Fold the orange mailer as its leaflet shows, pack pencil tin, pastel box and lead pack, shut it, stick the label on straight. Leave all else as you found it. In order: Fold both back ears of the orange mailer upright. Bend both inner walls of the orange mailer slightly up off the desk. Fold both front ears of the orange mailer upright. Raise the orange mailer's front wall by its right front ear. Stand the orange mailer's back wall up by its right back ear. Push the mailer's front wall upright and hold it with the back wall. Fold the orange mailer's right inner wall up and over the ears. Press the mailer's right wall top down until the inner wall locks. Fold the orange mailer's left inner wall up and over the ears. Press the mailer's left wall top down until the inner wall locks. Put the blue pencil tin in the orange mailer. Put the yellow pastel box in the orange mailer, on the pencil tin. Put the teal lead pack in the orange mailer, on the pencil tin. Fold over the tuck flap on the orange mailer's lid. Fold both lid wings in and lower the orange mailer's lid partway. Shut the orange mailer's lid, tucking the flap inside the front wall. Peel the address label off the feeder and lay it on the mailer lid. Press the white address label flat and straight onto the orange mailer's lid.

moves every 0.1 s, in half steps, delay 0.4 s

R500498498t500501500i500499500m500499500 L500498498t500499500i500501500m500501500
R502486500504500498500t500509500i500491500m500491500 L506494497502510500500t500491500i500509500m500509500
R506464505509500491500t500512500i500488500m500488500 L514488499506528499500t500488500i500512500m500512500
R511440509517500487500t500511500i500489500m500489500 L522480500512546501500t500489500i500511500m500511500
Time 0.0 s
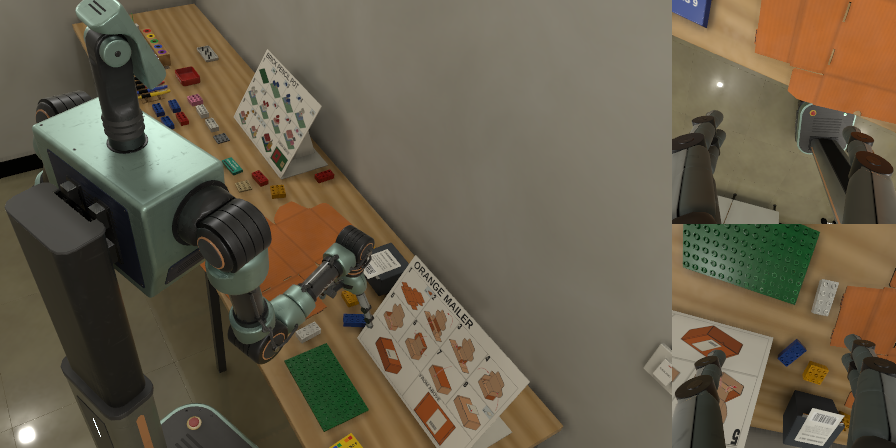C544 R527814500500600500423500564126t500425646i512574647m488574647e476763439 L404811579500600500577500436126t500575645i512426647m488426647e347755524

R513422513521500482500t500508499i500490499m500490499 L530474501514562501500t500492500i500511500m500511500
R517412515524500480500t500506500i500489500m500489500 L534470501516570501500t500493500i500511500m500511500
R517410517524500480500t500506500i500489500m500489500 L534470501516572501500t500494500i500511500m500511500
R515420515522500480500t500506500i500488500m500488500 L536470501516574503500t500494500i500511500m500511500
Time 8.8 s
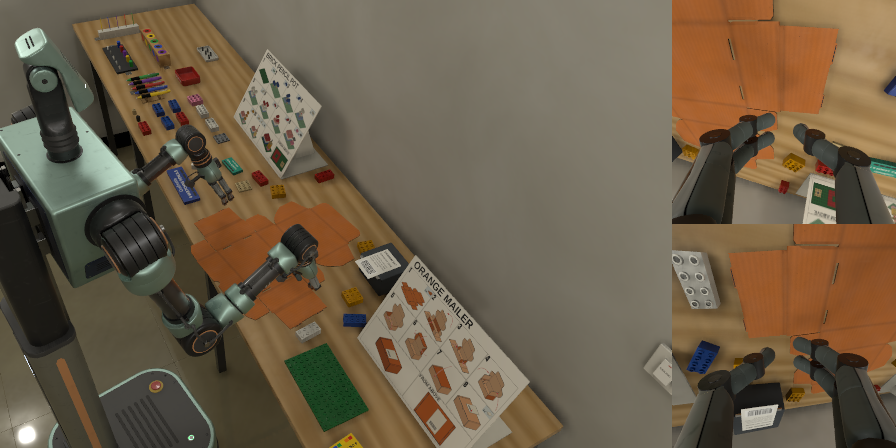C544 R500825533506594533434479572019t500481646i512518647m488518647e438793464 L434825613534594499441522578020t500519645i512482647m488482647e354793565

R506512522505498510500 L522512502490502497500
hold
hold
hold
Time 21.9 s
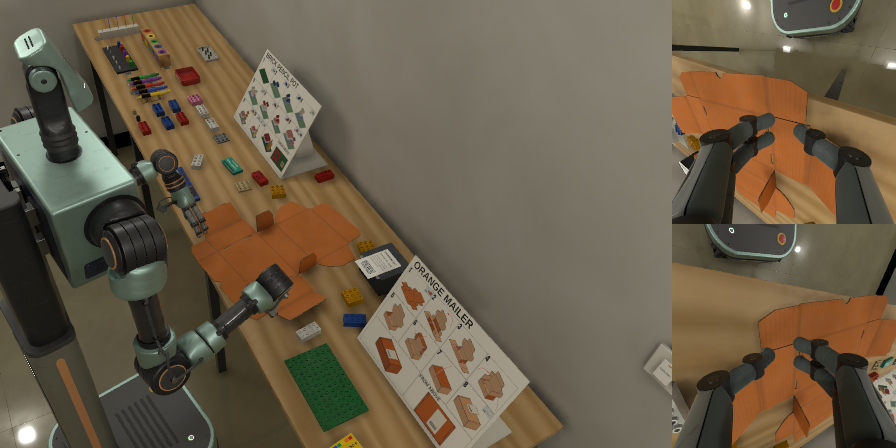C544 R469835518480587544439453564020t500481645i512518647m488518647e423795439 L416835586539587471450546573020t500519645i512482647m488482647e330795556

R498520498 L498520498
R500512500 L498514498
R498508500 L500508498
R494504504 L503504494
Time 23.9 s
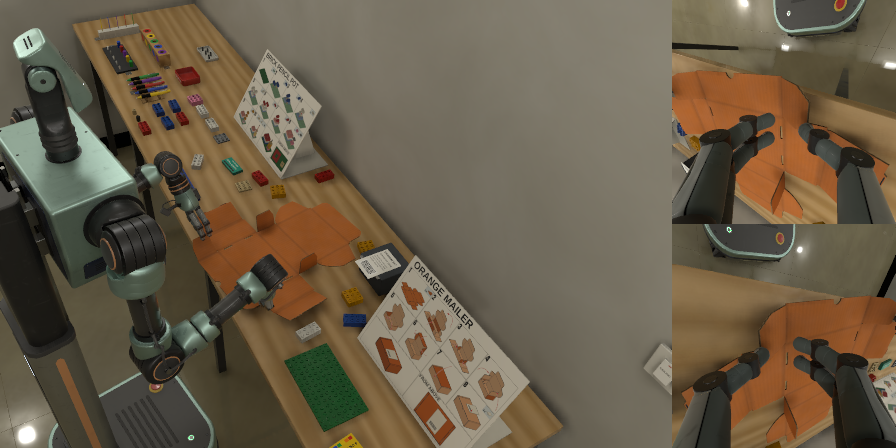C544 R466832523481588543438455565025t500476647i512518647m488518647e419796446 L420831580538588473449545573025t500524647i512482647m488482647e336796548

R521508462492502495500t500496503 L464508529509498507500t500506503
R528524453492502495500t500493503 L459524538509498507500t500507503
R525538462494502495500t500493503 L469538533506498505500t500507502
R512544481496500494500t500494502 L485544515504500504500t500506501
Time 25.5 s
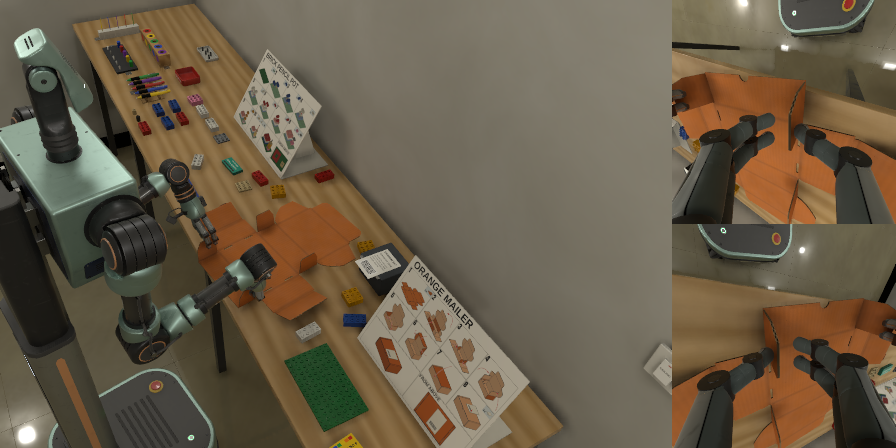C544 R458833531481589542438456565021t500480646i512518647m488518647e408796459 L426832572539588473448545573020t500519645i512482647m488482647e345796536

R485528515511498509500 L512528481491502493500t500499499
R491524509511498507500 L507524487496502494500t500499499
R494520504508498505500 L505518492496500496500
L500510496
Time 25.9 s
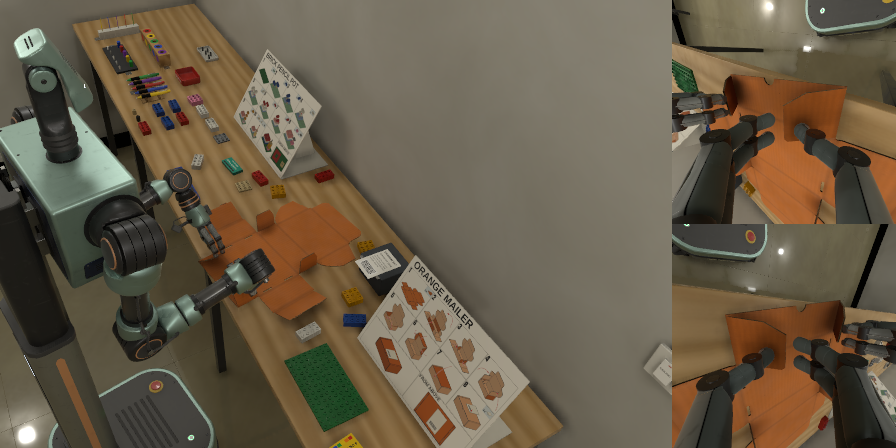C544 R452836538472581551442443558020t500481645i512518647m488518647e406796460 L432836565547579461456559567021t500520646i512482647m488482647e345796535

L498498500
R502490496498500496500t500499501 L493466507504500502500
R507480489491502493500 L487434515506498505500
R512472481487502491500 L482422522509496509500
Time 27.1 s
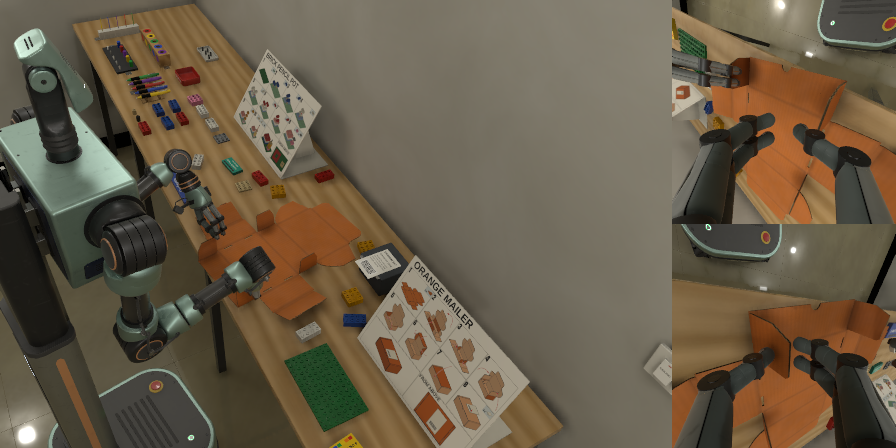C544 R457834533480587544439454564020t500481646i512518647m488518647e406796460 L432821572545581462436559550019t500519645i512482647m488482647e348796543

R493504491518500478500 L537506505462454521500
R493504491518500478500 L542512496462454523500
R493504491518500478500 L547518488462456525500
R493506491518500480500 L547522484462458525500
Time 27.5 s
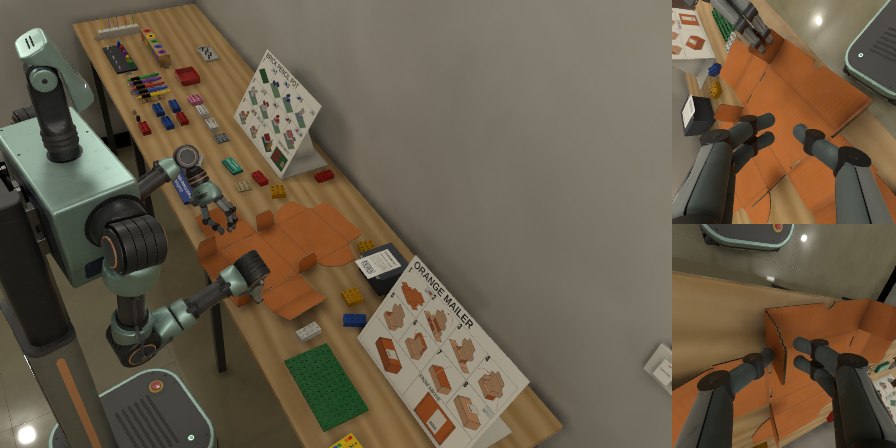C544 R458835530489588547435458563020t500481646i512518647m488518647e403795456 L439821576549575456418557507019t500519645i512482647m488482647e350796551

R493506493516500481500 L545524482464458525500
R493506493516500479500 L542538480468462523500
R493504493518500480500 L537550481475472516500
R493504493515500485500 L523550486487484509500
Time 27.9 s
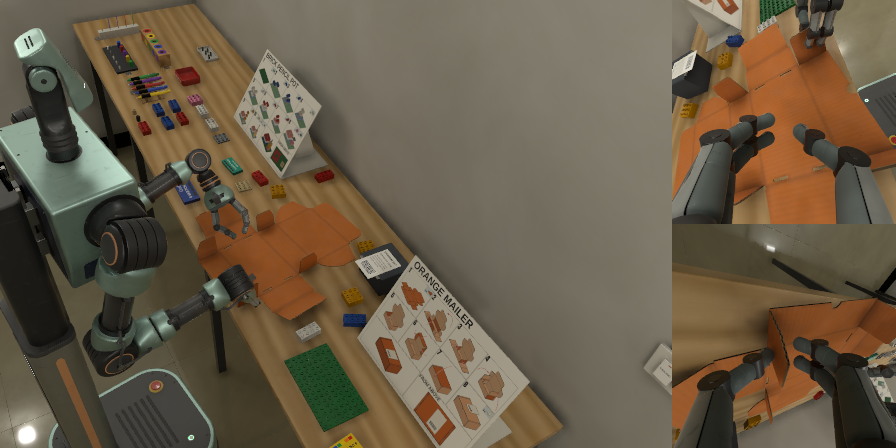C544 R457837528503581558428461558020t500481646i512518647m488518647e393793448 L448824575552571452415538464019t500519645i512482647m488482647e357795553

R496504494509500487500 L509542489496494502500
R498502496505500492500 L501526494
hold
hold
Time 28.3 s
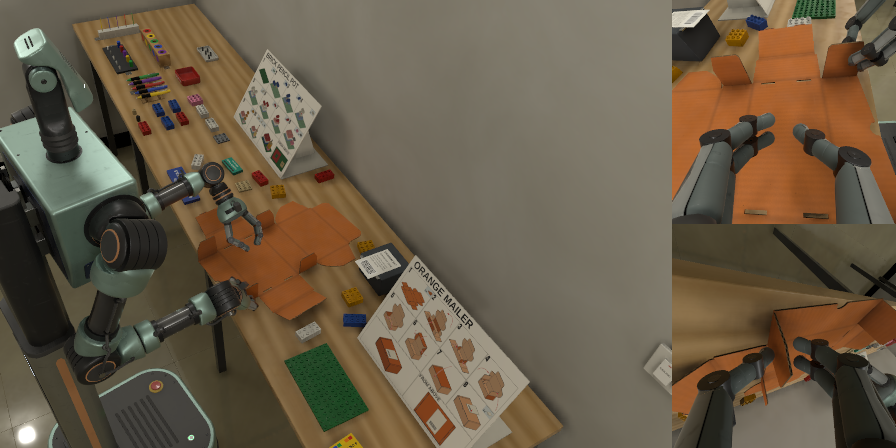C544 R457838527513572568423465553020t500481646i512518647m488518647e386789440 L457834571553568449423514438019t500519645i512482647m488482647e363793552

hold
hold
R498498500t500506500i500495500m500495500 L500508500t500508500i500493500m500493500
R498498500498502498500 L502518500
Rt500506500i500494500m500494500 L502526500
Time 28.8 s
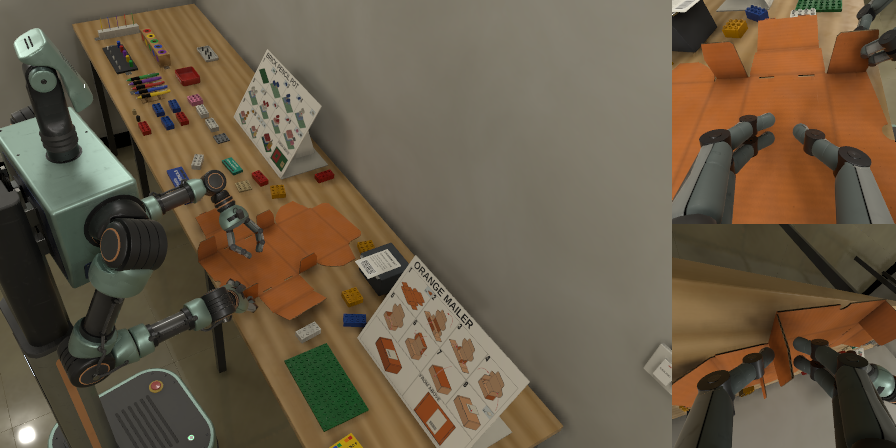C544 R457838527517569571421467551020t500481646i512518647m488518647e384788438 L458838570554568450424514437019t500519645i512482647m488482647e364793551

Rt500506500i500494500m500494500 L502530498
Rt500506500i500494500m500494500 L500528498
Rt500506500i500494500m500494500 L498522498
Rt500503500i500494500m500494500 L496528498m500498501
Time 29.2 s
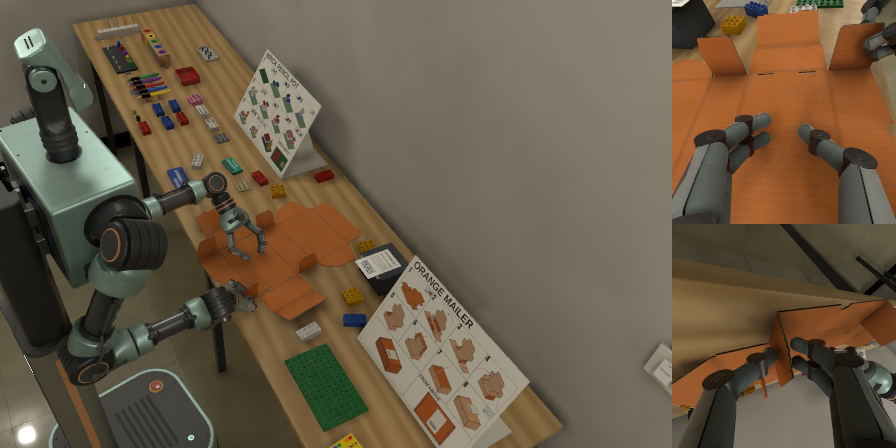C544 R457838527518569570421468552012t500486646i512514647m488514647e383788439 L459841570554568450424514437031t500525645i512477647m488477647e364793552

Rt500504497i500497498m500497498 L496532498t500500501m500498501
Rt500511494i500493496m500494496 Lt500501501
Rt500516491i500490494m500491494 Lt500498500i500503499m500501501
R504496504t500516492i500489495m500490495 Lt500494499i500506499m500504500
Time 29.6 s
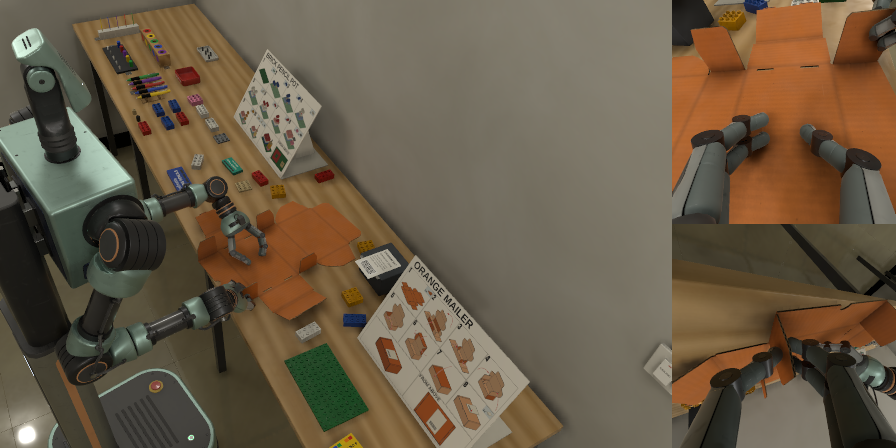C544 R456838526518569570421468552002t500490647i512509648m488509647e383787439 L459844570555567450424515437033t500526645i512475647m488476645e365793553

R509492507 Lt500492498i500507498m500506499
R513486511 Lm500506500
R519480516498500502500 Lt500495499i500502499
R526478524491500513500t500514493i500489495 Lt500500501i500499501m500501502
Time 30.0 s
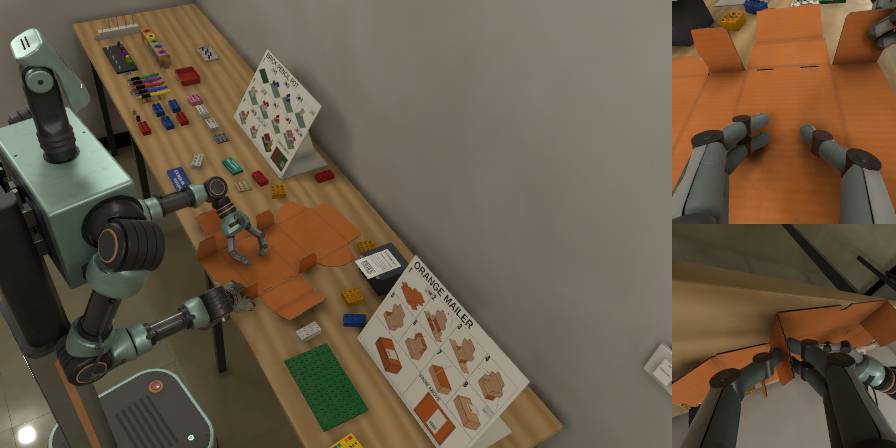C544 R456838526518569570421468553000t500491645i512508646m488507646e383787439 L459844570555566449424515437033t500526644i512477646m488476645e365793553

R530480528480500526500 Lt500507503i500493502m500495504
R535482529473500534500 Lm500495504
R535486531471500539500 Lt500509503m500495504
R537490533469502541500t500513494m500487494 L490530497t500510503
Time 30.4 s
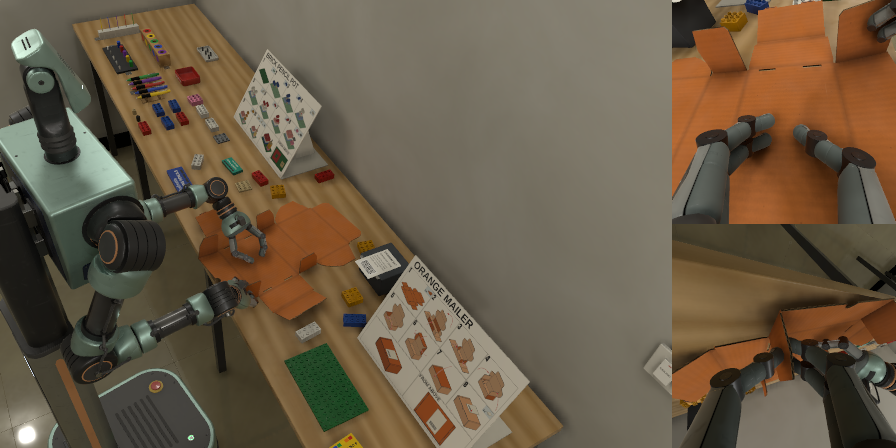C544 R459836528516571568422467553000t500492645i512508647m488508646e385789441 L460845570556566451424517437021t500519643i512482645m488479643e365793553

R537496531467500541500 Lt500511503
R537504531467500541500 Lt500512503m500495504
R537510531467500541500 Lt500513503
R532516527469500537500 Lt500514503
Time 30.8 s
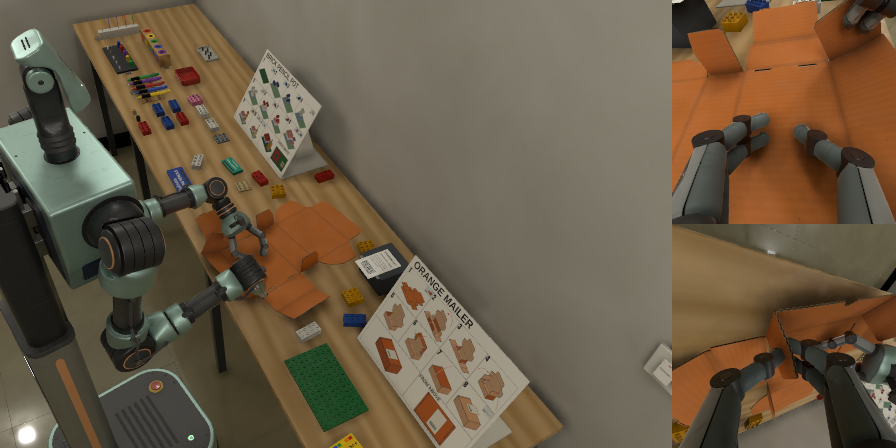C544 R464833533496585552432460561000t500493644i512507646m488509647e402795453 L460844570556566451424517437027t500520644i512476647m488476645e365793553

R528522526469500537500t500511496m500485493 Lt500514502
R524526520473500532500 Lt500515502m500493503
R517530515478500526500
R513530511485502517500t500508497i500487495m500483492 Lt500514503m500492503
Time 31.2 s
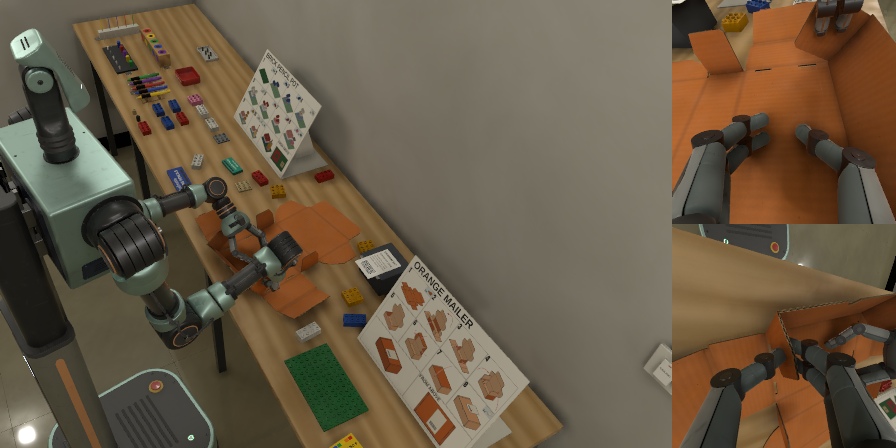C544 R470834538470590530444457571000t500494644i512508646m488510647e425795469 L460844571557566451425517437029t500522645i512475647m488477646e365793553

R506528505 Lt500514503m500491503
R500524500 Lt500514503
Rt500506498i500486494m500481491 Lm500490503
Lt500515503m500489503
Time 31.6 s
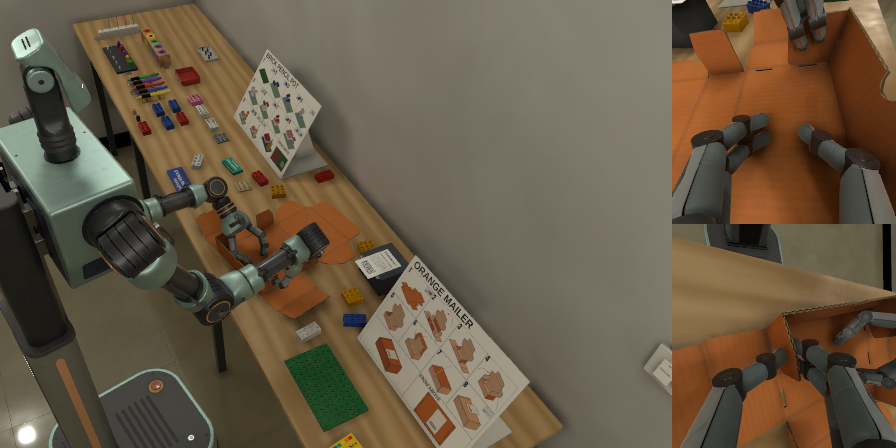C544 R475837542451586514452460578000t500496643i512509647m488511648e443787481 L460844571556566450424517437031t500525644i512475647m488478646e365793553

hold
R496514498t500504499i500489495m500485493 Lm500489503
R496512498t500501500i500496499m500495498 Lm500488503
R496506498498500502500t500499500i500501500m500501500 Lt500516503
